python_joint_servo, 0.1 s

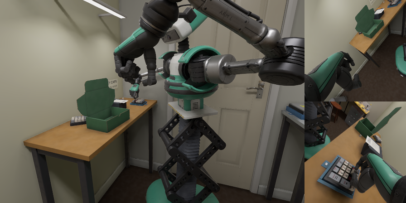R joints 95 115 -108 91 128 -73 -97, 245 -554 46, 0 0 -100, 49 87 0, 4, tips 18 33 107, 18 58 108, 6 45 63, -10 43 56, -22 42 51. L joints 82 108 -52 106 128 -87 -44, 329 438 326, 1 0 -100, -65 76 -1, 16, tips 17 -25 107, 17 -69 108, 7 -43 74, -10 -40 66, -21 -39 60. Torso joints 282. Base. Camera 372 829 392, -19 -95 -26, -98 20 0
right.servo_j([1.658, 2.016, -1.886, 1.589, 2.243, -1.267, -1.699])
right.gripper.move(0.004)
right.move_thumb(0.018, 0.033, 0.107)
right.move_index(0.018, 0.058, 0.108)
right.move_middle(0.006, 0.045, 0.063)
right.move_ring(-0.010, 0.043, 0.056)
right.move_little(-0.022, 0.042, 0.051)
left.servo_j([1.435, 1.889, -0.911, 1.849, 2.237, -1.510, -0.760])
left.gripper.move(0.016)
left.move_thumb(0.017, -0.025, 0.107)
left.move_index(0.017, -0.069, 0.108)
left.move_middle(0.007, -0.043, 0.074)
left.move_ring(-0.010, -0.040, 0.066)
left.move_little(-0.021, -0.039, 0.060)
torso.move(0.282)
base.move(0.000, 0.000, 0.000)

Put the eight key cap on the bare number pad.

right.servo_j([1.659, 2.006, -1.910, 1.578, 2.250, -1.251, -1.716])
right.gripper.move(0.000)
right.move_thumb(0.018, 0.038, 0.103)
right.move_index(0.019, 0.052, 0.104)
right.move_ring(-0.010, 0.044, 0.056)
right.move_little(-0.021, 0.042, 0.052)
left.move_index(0.016, -0.070, 0.107)
left.move_little(-0.022, -0.040, 0.059)
